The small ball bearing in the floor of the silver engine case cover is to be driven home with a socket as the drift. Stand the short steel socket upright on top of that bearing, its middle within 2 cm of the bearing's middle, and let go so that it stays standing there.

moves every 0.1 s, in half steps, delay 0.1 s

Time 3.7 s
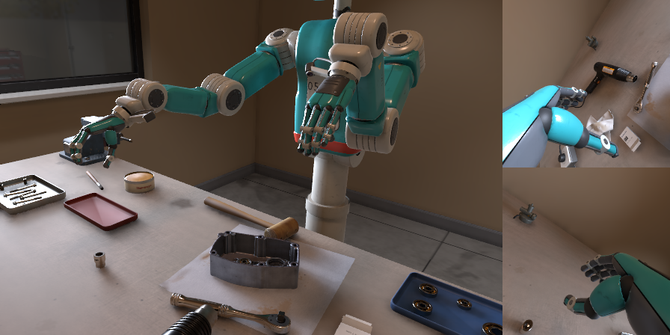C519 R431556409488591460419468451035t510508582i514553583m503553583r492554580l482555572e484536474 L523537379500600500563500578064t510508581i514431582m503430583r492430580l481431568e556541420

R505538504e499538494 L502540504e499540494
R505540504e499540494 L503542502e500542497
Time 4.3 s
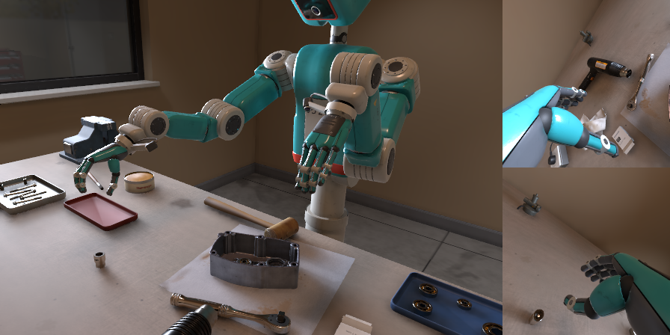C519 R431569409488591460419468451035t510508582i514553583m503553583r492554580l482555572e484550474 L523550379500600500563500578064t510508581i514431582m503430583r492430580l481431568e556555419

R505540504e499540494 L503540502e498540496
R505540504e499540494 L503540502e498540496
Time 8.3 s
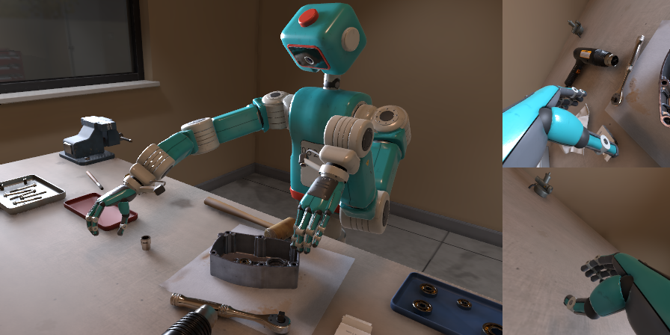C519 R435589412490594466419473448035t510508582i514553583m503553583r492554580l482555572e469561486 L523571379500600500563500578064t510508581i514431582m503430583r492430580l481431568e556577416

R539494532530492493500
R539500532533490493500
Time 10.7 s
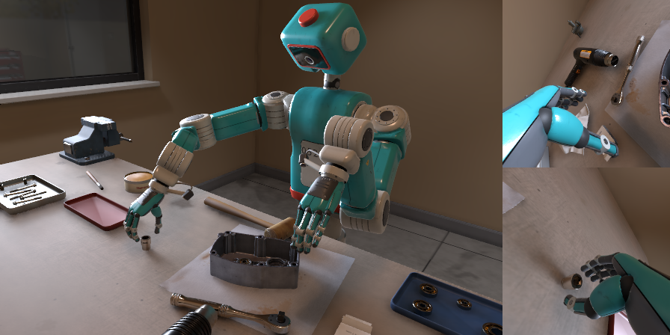C519 R448599423500600500424500435034t510509582i514552583m503552583r492553581l482554572e468560490 L523571379500600500563500578064t510508581i514431582m503430583r492430580l481431568e556577416

R503510502t500505500i500495500m500494500r500494500l500494500
Rt500505500i500495500m500494500r500495500l500494500
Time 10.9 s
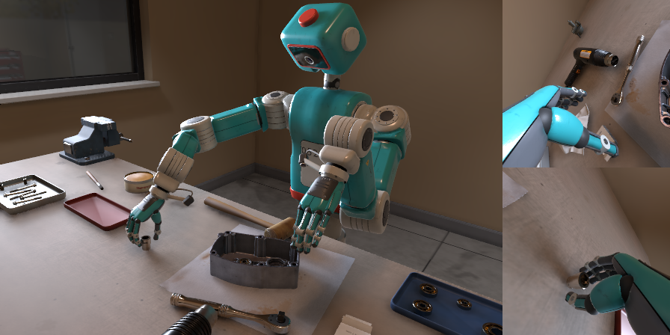C519 R448601424500600500424500436026t510513582i514548583m503549583r492549581l482549572e468562490 L523571379500600500563500578064t510508581i514431582m503430583r492430580l481431568e556577416

Rt500504500i500495500m500494500r500494500l500495500
Rt500505500i500495500m500494500r500494500l500495500
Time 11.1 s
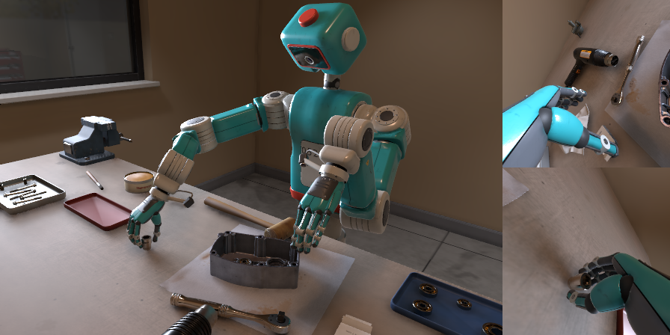C519 R448602424500600500424500436018t510516582i514545583m503544583r492545581l481544572e468562490 L523571379500600500563500578064t510508581i514431582m503430583r492430580l481431568e556577416

Rt500501500i500495500r500494500l500495500
Rt500507498i500497499m500498499
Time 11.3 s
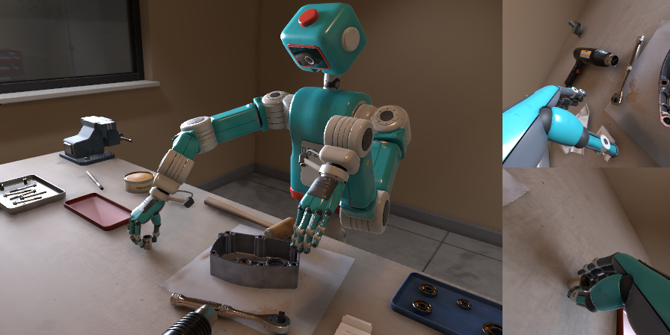C519 R448602424500600500424500436017t510517583i514543583m503542584r492541581l481542572e468562490 L523571379500600500563500578064t510508581i514431582m503430583r492430580l481431568e556577416

Rt501515495i499495498m500497498
Rt502521492i499493497m500496497
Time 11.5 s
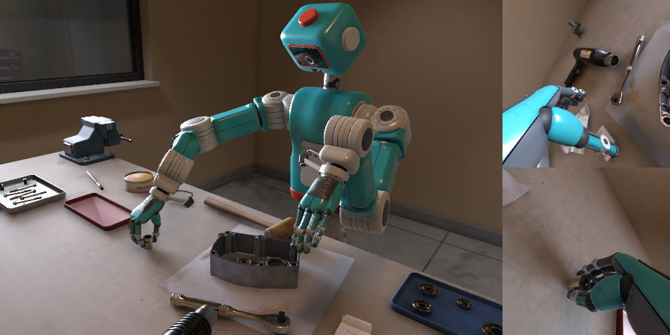C519 R448602424500600500424500436016t510517582i514543583m502542583r492538581l481539572e468562490 L523571379500600500563500578064t510508581i514431582m503430583r492430580l481431568e556577416

R503494502t502518494i499491497
R503480502t501514496i500490497m501493497r500498500l501499500
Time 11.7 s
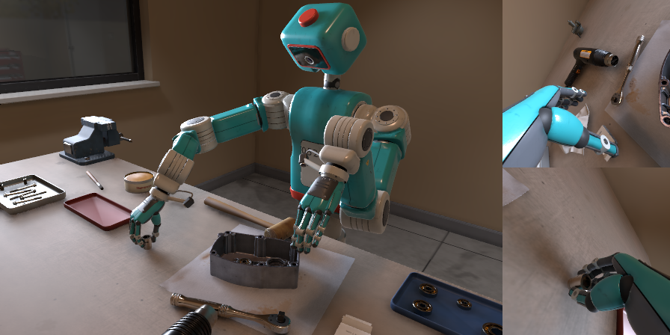C519 R448602424500600500424500436014t510520581i514544583m502543583r492538581l481539572e468562490 L523571379500600500563500578064t510508581i514431582m503430583r492430580l481431568e556577416

R503462502t500510497i500491497
R503436502m501493498
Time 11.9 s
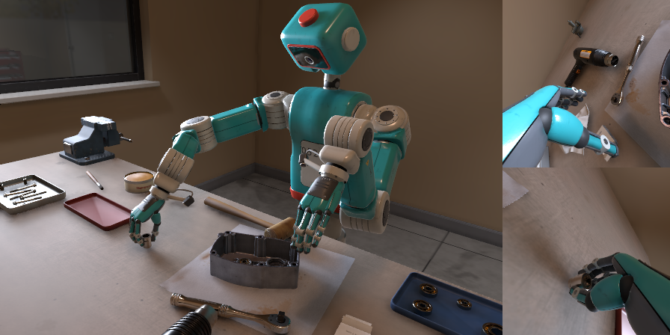C519 R448599424500600500424500435014t510519582i514544583m502543583r492537581l482538572e468560490 L523571379500600500563500578064t510508581i514431582m503430583r492430580l481431568e556577416

R510418500
R540426490500498500500t501512496i499493498m500495498
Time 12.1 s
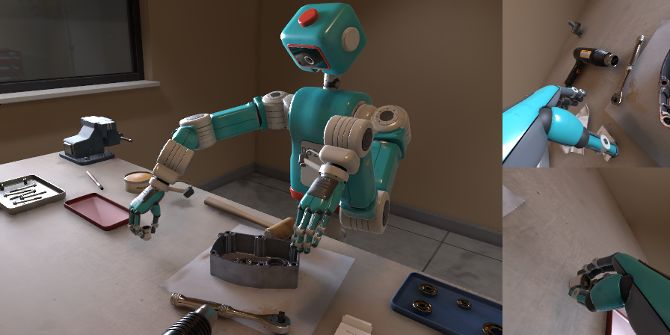C519 R448592424500600500424500436014t510518582i514543582m503542583r492536581l482538572e467557490 L523571379500600500563500578064t510508581i514431582m503430583r492430580l481431568e556577416

R570448480
R589472475500498500500e512488461
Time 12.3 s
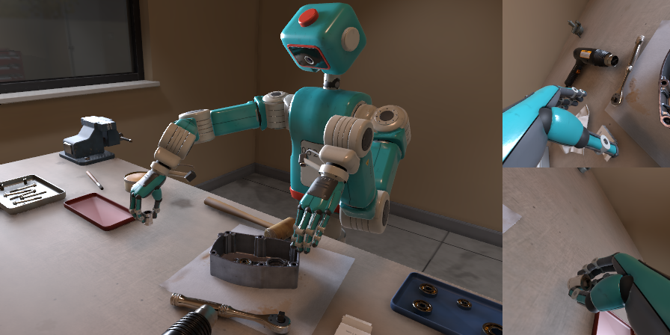C519 R453585422500600500424500435015t510518582i514543582m502542583r492536581l482538572e467555487 L523571379500600500563500578064t510508581i514431582m503430583r492430580l481431568e556577416

R599490472500498500500e517492455
R603498473
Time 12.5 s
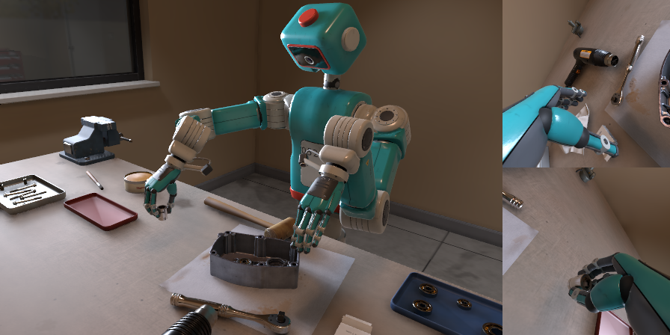C519 R462583419500600500424500434014t510519582i513543583m502542583r492536581l482538572e469554483 L523571379500600500563500578064t510508581i514431582m503430583r492430580l481431568e556577416

R603498473500498500500
R603500470
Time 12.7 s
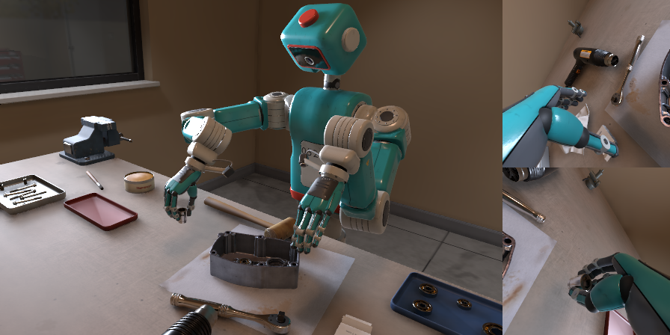C519 R473583416500600500425500434014t510519582i513543583m502542583r492536581l482538572e472554478 L523571379500600500563500578064t510508581i514431582m503430583r492430580l481431568e556577416

R602500472501498498500
R598504474
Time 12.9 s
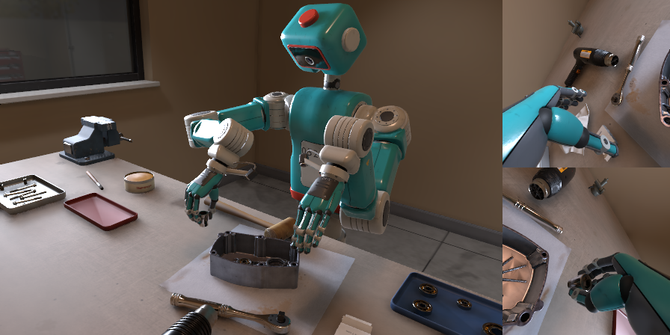C519 R484583412500600500425500434014t510519582i513543583m502542583r492536581l482538572e476555471 L523571379500600500563500578064t510508581i514431582m503430583r492430580l481431568e556577416

R587510478500498500500
R555520487
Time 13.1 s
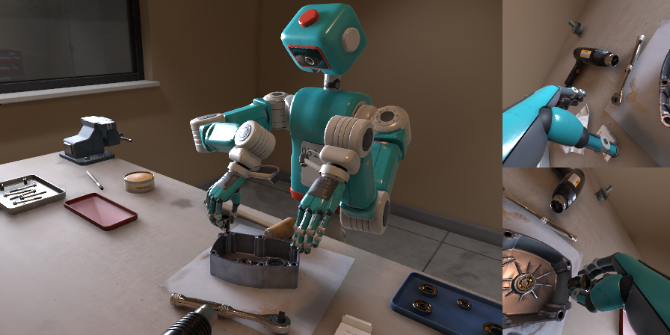C519 R494584409500600500426500433014t510519582i513543583m502542583r492536581l482538572e481556466 L524571379500600500563500578064t510508581i514431582m503430583r492430580l481431568e556577416

R525526496t500512497
R507520500
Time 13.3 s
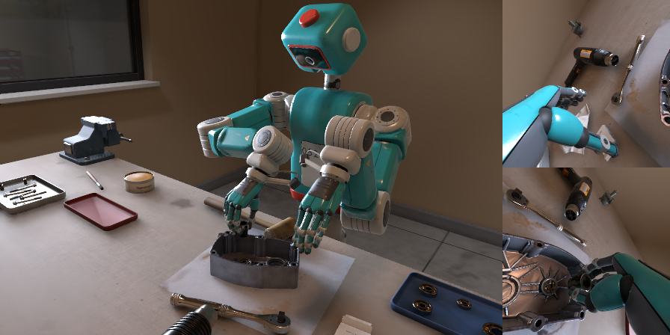C519 R499586408500600500426500433014t510519582i513543583m502542583r492536581l482538572e483557464 L524571379500600500563500578064t510508581i514431582m503430583r492430580l481431568e556577416

R500508503
hold
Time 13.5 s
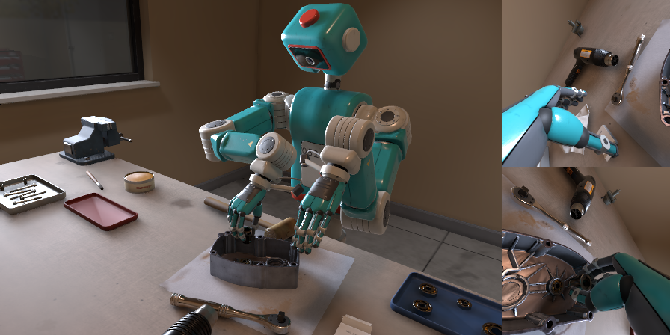C519 R499588407500600500426500433015t510518582i513543583m502542583r492536581l482538572e483558464 L524571379500600500563500578064t510508581i514431582m503430583r492430580l481431568e556577416

hold
hold
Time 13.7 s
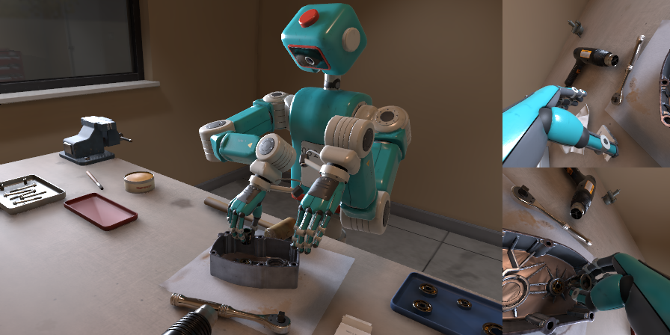C519 R499588408500600500426500433015t510518582i513543583m502542583r492536581l482538572e483558464 L524571379500600500563500578064t510508581i514431582m503430583r492430580l481431568e556577416

hold
hold
R499498504
hold
R499498504
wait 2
R500510503e500498500
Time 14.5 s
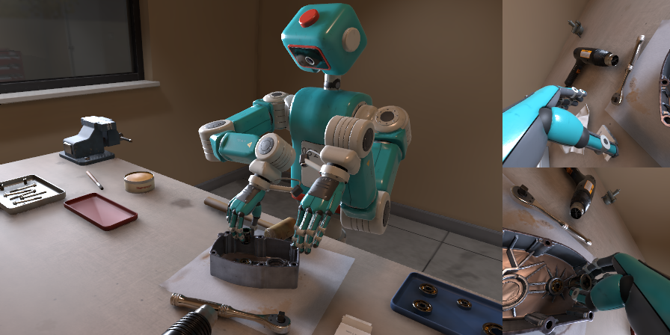C519 R499588408500600500426500433015t510518582i513543583m502542583r492536581l482538572e483558465 L524571379500600500563500578064t510508581i514431582m503430583r492430580l481431568e556577416

R500524503
R499534504
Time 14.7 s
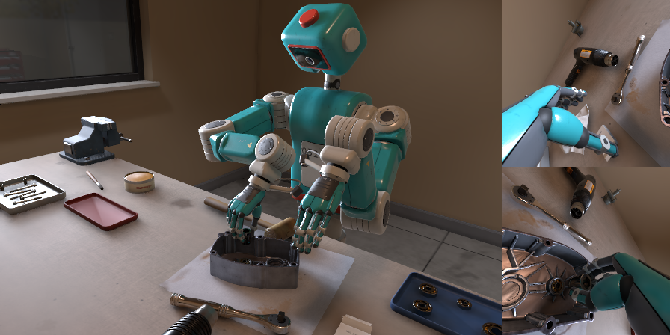C519 R499590408500600500426500433015t510518582i513543583m502542583r492536581l482538572e483558465 L524571379500600500563500578064t510508581i514431582m503430583r492430580l481431568e556577416

R500540503
R500532503t499512496i500493498
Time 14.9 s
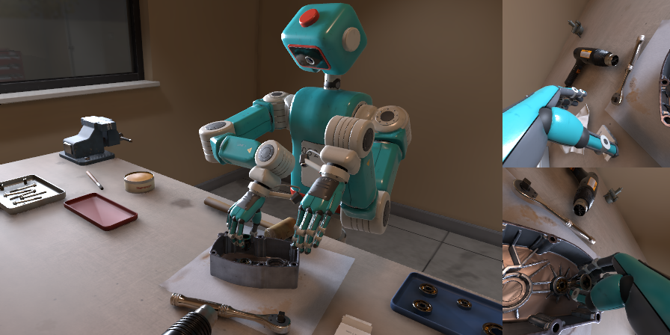C519 R499592408500600500426500433015t510518582i513543583m502542583r492536581l482538572e483559465 L524571379500600500563500578064t510508581i514431582m503430583r492430580l481431568e556577416

R500518503
R500510503
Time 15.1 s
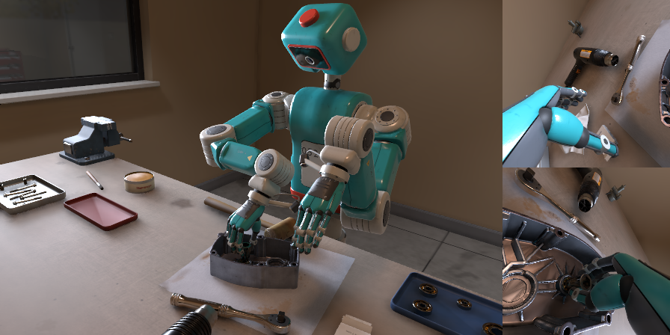C519 R499597408500600500426500433015t509518582i514543583m502543583r492536581l482538572e483562465 L524571379500600500563500578064t510508581i514431582m503430583r492430580l481431568e556577416

R500508503
R500506503
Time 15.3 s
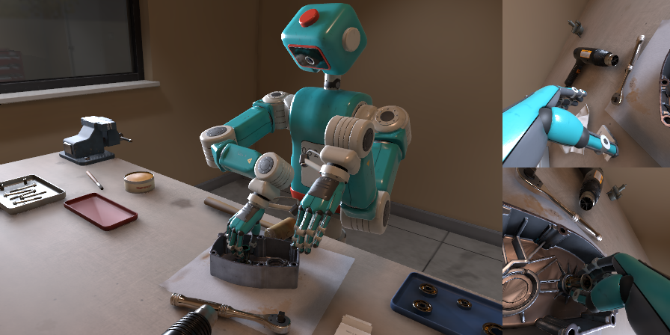C519 R499598408500600500426500433015t508519582i514543583m502543583r492536581l482538572e483562465 L524571379500600500563500578064t510508581i514431582m503430583r492430580l481431568e556577416

Rt502512497m501494498
hold
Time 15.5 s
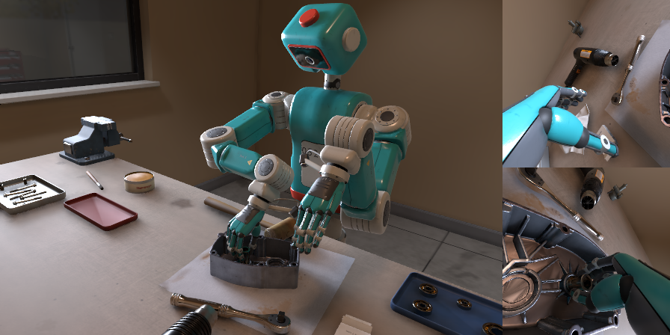C519 R499598407500600500426500433015t508518582i514543583m502543583r492536581l482538572e484562465 L524571379500600500563500578064t510508581i514431582m503430583r492430580l481431568e556577416

Rt503514496i500492498m501493498
Rt502512496i500494498m500495498 L500498503
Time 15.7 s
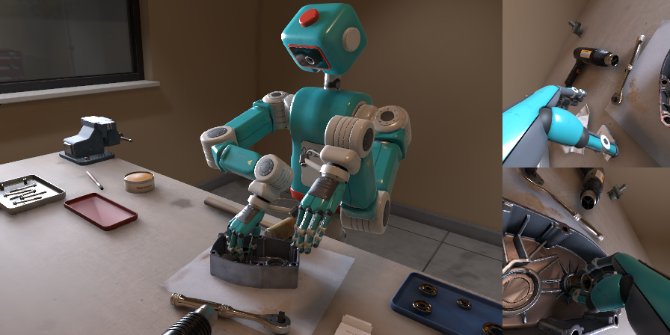C519 R499598407500600500426500433015t509518582i514543583m503543583r492536581l482538572e484562465 L524571379500600500563500578064t510508581i514431582m503430583r492430580l481431568e556577416

Rt500504499i500498499m500498499
Rt499499500i499501500m500501500r500501500l500501500
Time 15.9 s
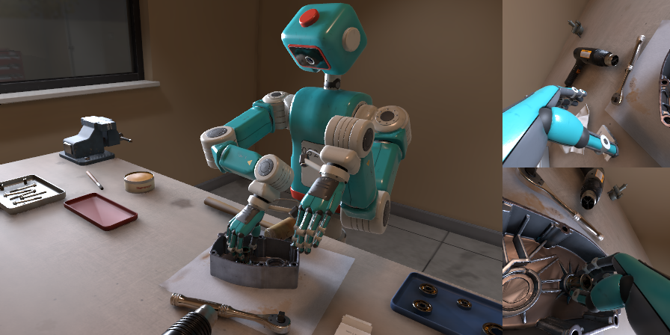C519 R499598407500600500426500433015t509518582i514542583m503543583r492536581l482538572e484562465 L524571379500600500563500578064t510508581i514431582m503430583r492430580l481431568e556577416

R500498503t499497500i499504500m500504500r500504500l500504500
Rt500497500
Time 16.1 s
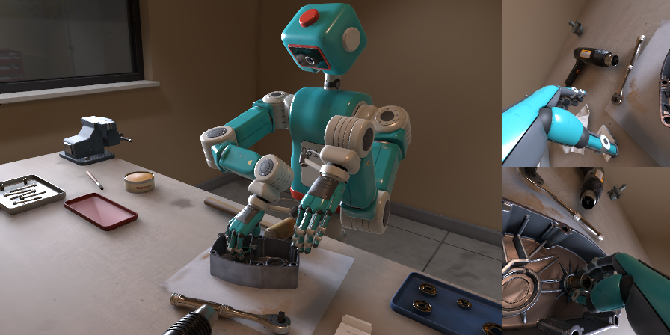C519 R499598407500600500426500433016t509517582i514543582m503543583r492536581l482538572e484562465 L524571379500600500563500578064t510508581i514431582m503430583r492430580l481431568e556577416

Ri500503500r500503500
Ri500501500m500502500r500508500l500507500
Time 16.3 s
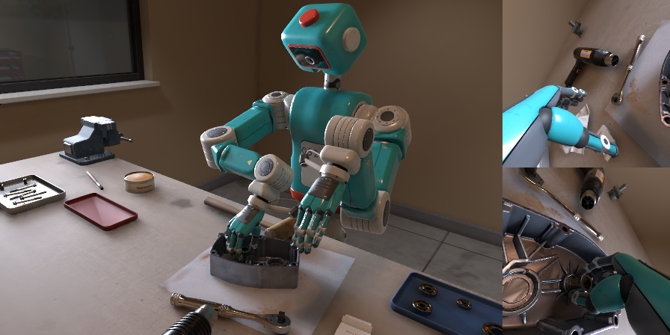C519 R499598407500600500426500433021t508515582i513546582m503546583r492539581l482541572e484562465 L524571379500600500563500578064t510508581i514431582m503430583r492430580l481431568e556577416

Rt501500500m500501500r500508500
Rt501497500i500503500m500504500r500509500l500509500
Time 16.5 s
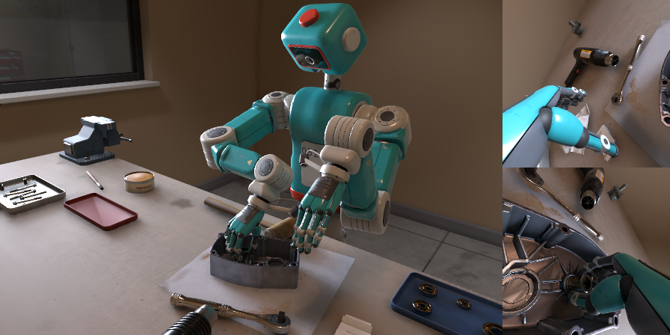C519 R499598407500600500426500433023t508515582i514547583m503547583r492543581l482545572e484562465 L524571379500600500563500578064t510508581i514431582m503430583r492430580l481431568e556577416

hold
Rt501497500i500503500
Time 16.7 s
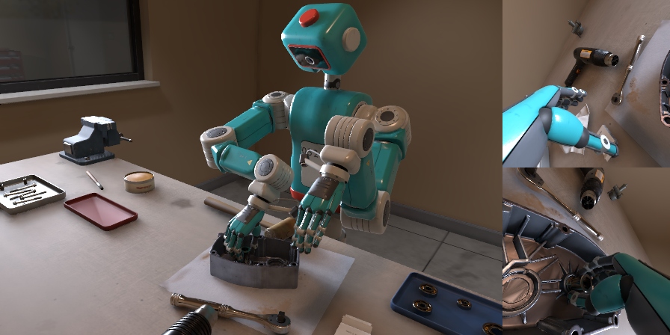C519 R499598407500600500426500433024t509514582i514547583m503548583r492547581l482548572e484562465 L524571379500600500563500578064t510508581i514431582m503430583r492430580l481431568e556577416

hold
R501498506t500495500i500505500m500504500r500505500l500505500
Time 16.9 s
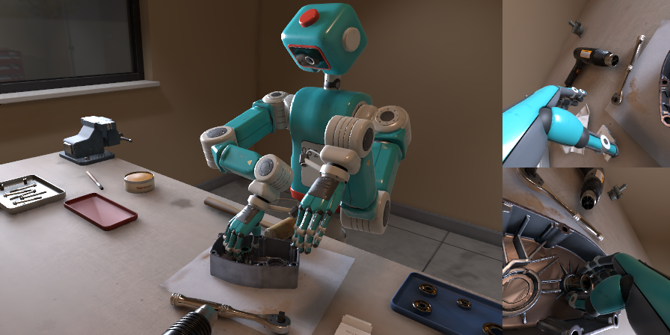C519 R499598407500600500426500433029t510512582i514550583m503551583r492550581l482552572e484562465 L524571379500600500563500578064t510508581i514431582m503430583r492430580l481431568e556577416

R501490506m500504500
R500478503t500496500
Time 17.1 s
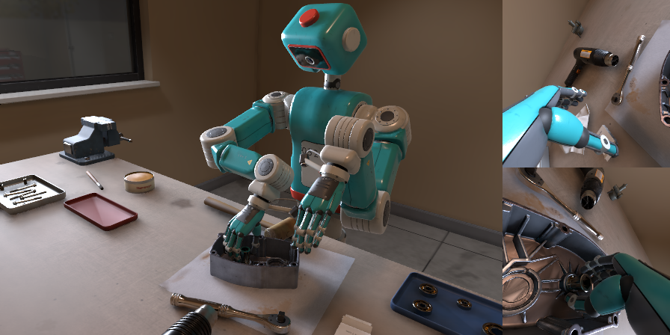C519 R499598408500600500426500433035t510509582i514553583m502553583r492554581l482556572e483562465 L524571379500600500563500578064t510508581i514431582m503430583r492430580l481431568e556577416

R500460503
R499444504t500495500i500505500m500505500r500505500l500503500
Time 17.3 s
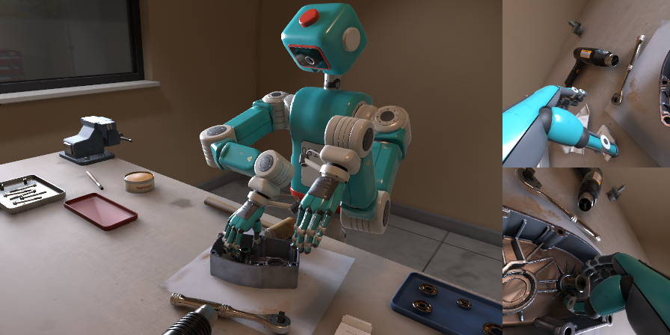C519 R499595408500600500426500433037t510507582i514554583m502554583r492555581l482556572e483562465 L524571379500600500563500578064t510508581i514431582m503430583r492430580l481431568e556577416

R488426513t500494500i500507500m500506500r500506500l500504500
R477414520
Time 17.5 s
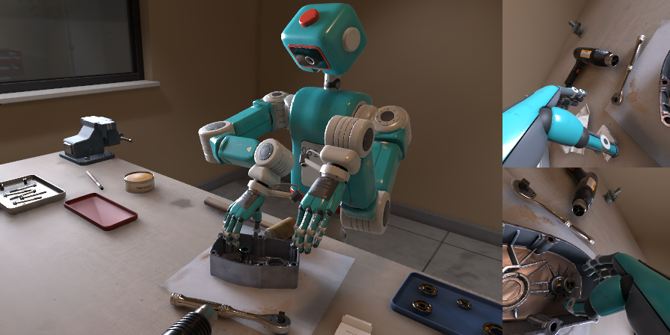C519 R498587408500600500426500433045t509504582i514558583m502558583r492559581l482559572e482557465 L524571379500600500563500578064t510508581i514431582m503430583r492430580l481431568e556577416

R474430525l500503499
R478456523l500502499e480470517
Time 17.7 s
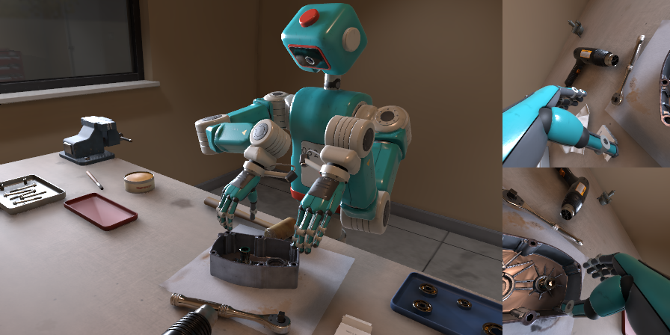C519 R495579411500600500426500433049t510502582i514561583m502560583r492561581l482560572e479553467 L524571379500600500563500578064t510508581i514431582m503430583r492430580l481431568e556577416

R486478515e489486512
Re498498503
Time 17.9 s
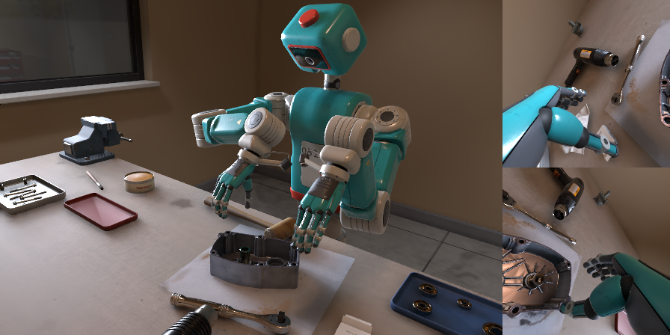C519 R493576412500600500426500433050t510501582i514561583m502560583r492561581l482561571e478551469 L523571379500600500563500578064t510508581i514431582m503430583r492430580l481431568e556577416

hold
R500500503
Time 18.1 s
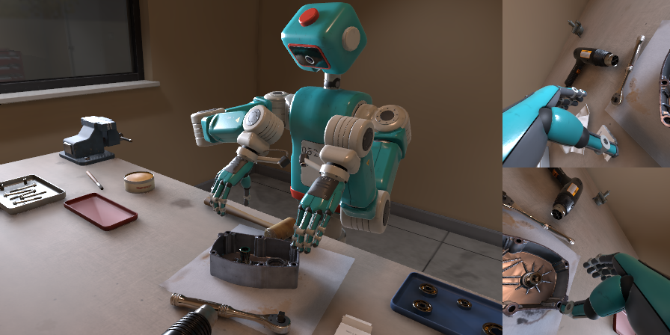C519 R493576412500600500426500433050t510501582i514561583m502560583r492561581l482562571e478551469 L524571379500600500563500578064t510508581i514431582m503430583r492430580l481431568e556577416

hold
hold
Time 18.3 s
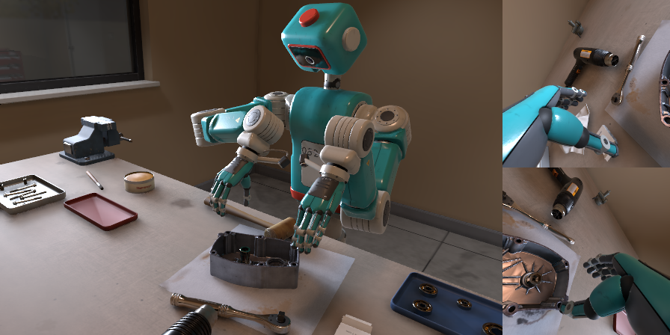C519 R493576412500600500426500433050t510501582i514561583m502560583r492561581l482562571e478551469 L523571379500600500563500578064t510508581i514431582m503430583r492430580l481431568e556577416

hold
hold
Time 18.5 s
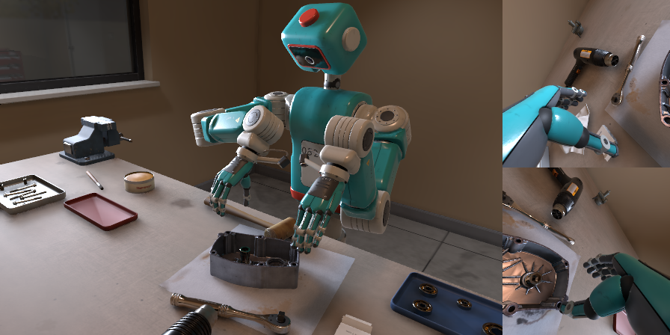C519 R493576412500600500426500433050t510501582i514561583m502560583r492561581l482562571e478551469 L523571379500600500563500578064t510508581i514431582m503430583r492430580l481431568e556577416

hold
hold
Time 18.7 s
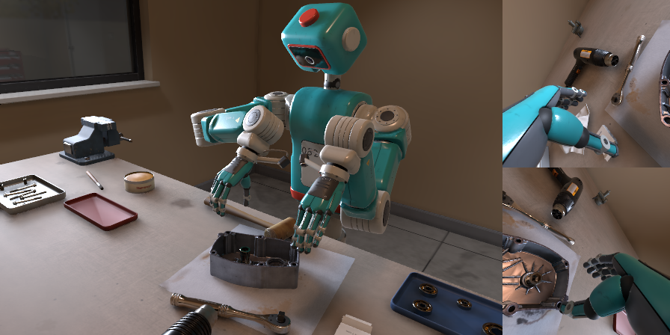C519 R493576412500600500426500433050t510501582i514561583m502560583r492561581l482562571e478551469 L523571379500600500563500578064t510508581i514431582m503430583r492430580l481431568e556577416

hold
hold
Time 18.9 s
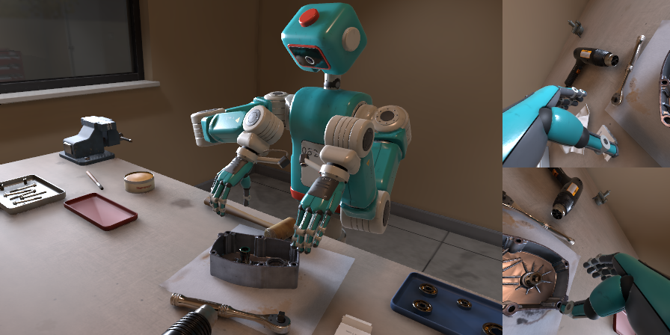C519 R493576412500600500426500433050t510501582i514561583m502560583r492561581l482562571e478551469 L523571379500600500563500578064t510508581i514431582m503430583r492430580l481431568e556577416

done
